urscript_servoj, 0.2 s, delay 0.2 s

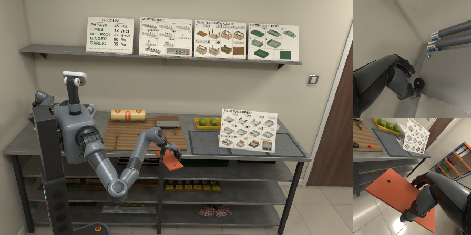R joints 3 63 2 138 49 -87 42, 487 -304 200, -1 0 -100, 100 -1 -1, 84, tips 17 -3 124, 28 97 125, 6 98 125, -17 98 121. L joints -48 45 62 74 34 -63 49, -65 880 101, -2 6 -100, 29 -95 -6, 43, tips 17 -15 124, 26 -74 125, 6 -75 125, -13 -40 66. Torso joints 677. Base. Camera -222 -1484 1131, 48 76 -43, 86 -51 6
servoj([0.0551, 1.1004, 0.0427, 2.4172, 0.8582, -1.5207, 0.7403]) # right
rq_move(31) # right
set_thumb([0.017, -0.003, 0.124]) # right
set_index([0.028, 0.097, 0.125]) # right
set_middle([0.006, 0.098, 0.125]) # right
set_ring([-0.017, 0.098, 0.121]) # right
servoj([-0.8389, 0.7842, 1.0799, 1.2973, 0.5874, -1.0983, 0.8467]) # left
rq_move(140) # left
set_thumb([0.017, -0.015, 0.124]) # left
set_index([0.026, -0.074, 0.125]) # left
set_middle([0.006, -0.075, 0.125]) # left
set_ring([-0.013, -0.040, 0.066]) # left
set_torso([0.677])
set_base([0.000, 0.000, 0.0000])

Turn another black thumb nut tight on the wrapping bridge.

servoj([0.0537, 1.0999, 0.0456, 2.4166, 0.8598, -1.5202, 0.7386]) # right
rq_move(70) # right
set_thumb([0.020, 0.031, 0.124]) # right
set_index([0.029, 0.078, 0.127]) # right
set_middle([0.004, 0.087, 0.125]) # right
set_ring([-0.019, 0.092, 0.122]) # right
servoj([-0.7865, 0.8985, 1.0589, 1.0880, 0.6306, -1.0303, 0.7780]) # left
rq_move(156) # left
set_thumb([0.017, -0.020, 0.123]) # left
set_base([0.000, 0.000, 0.0024])
